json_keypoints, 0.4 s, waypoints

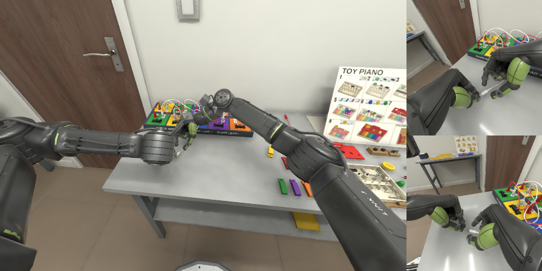R 491 130 62, -58 25 -78, 46 89 -5, 12, tips 14 28 124, 15 67 126, 6 43 74, -10 41 66, -21 39 60. L 458 156 51, 32 -25 -91, -60 -80 1, 0, tips 15 -40 125, 17 -51 125, 7 -44 73, -10 -40 65, -21 -40 59. Base. Head 6 42. Camera 106 11 466, 74 7 -67, 10 -100 0
{"right": {"points": [560.5, 99.8, 155.3, 483.9, 116.0, 62.9, 498.5, 144.5, 61.3], "thumb": [14.5, 27.9, 124.2], "index": [15.4, 66.6, 126.2], "middle": [6.4, 43.3, 74.0], "ring": [-9.5, 40.6, 65.8], "little": [-21.3, 38.9, 59.8]}, "left": {"points": [419.6, 185.7, 160.8, 452.4, 148.0, 51.3, 464.3, 164.1, 51.1], "thumb": [14.9, -39.9, 125.0], "index": [16.7, -50.9, 125.4], "middle": [6.5, -43.7, 72.9], "ring": [-9.9, -40.3, 64.8], "little": [-21.4, -39.5, 58.7]}, "base": [0.0, 0.0, 0.000], "head": [0.100, 0.733]}

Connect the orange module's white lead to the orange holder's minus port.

{"right": {"points": [562.6, 106.3, 128.6, 485.4, 121.4, 36.5, 499.2, 150.0, 35.1], "thumb": [14.4, 28.5, 124.2], "index": [16.1, 67.0, 126.1], "middle": [6.3, 43.4, 74.1], "ring": [-9.5, 40.7, 65.9], "little": [-21.2, 38.7, 60.0]}, "left": {"points": [414.1, 184.2, 146.3, 451.7, 150.5, 37.0, 461.7, 167.8, 36.9], "thumb": [14.6, -42.0, 124.3], "index": [17.0, -50.8, 125.0], "middle": [6.5, -43.8, 72.8], "ring": [-9.9, -40.2, 64.9], "little": [-21.0, -39.6, 58.2]}, "base": [0.1, -0.2, 0.000]}
